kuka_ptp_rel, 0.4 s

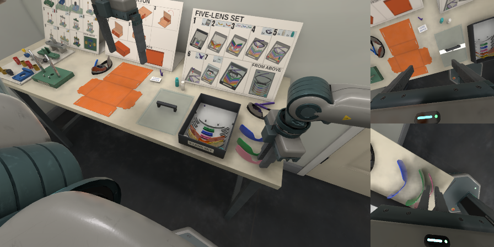R joints 93 21 -99 120 -91 81 -21, 468 -29 26, 0 0 -100, -87 -49 0, 16. L joints 137 73 -122 107 106 -99 32, 487 496 220, 0 0 -100, 0 -100 0, 128. Torso joints 583. Base. Camera 120 42 523, 54 33 -77, 52 -85 0

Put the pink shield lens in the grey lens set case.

R: PTP_REL {A1 0.02, A2 -0.09, A3 0.01, A4 -0.13, A5 0.11, A6 0.05, A7 -0.56}
R: GRIP(0.0)
